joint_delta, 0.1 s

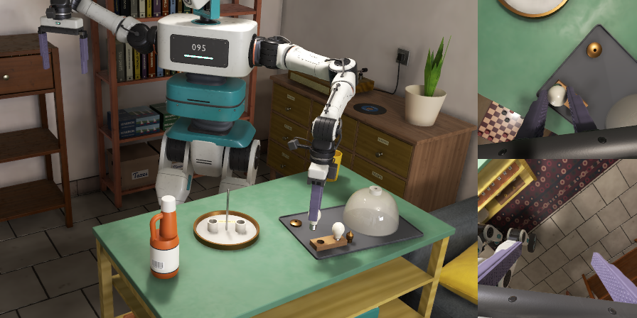R joints 30 112 -4 118 -59 104 -156, 279 -424 375, 0 0 -100, 0 -100 0, 128. L joints 93 56 -110 66 99 -75 94, 529 467 113, 0 0 -100, -100 7 0, 34. Torso joints 336. Base. Camera 1951 534 914, -89 -19 -42, -23 97 5

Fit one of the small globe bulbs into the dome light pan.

L549489486569501476611494
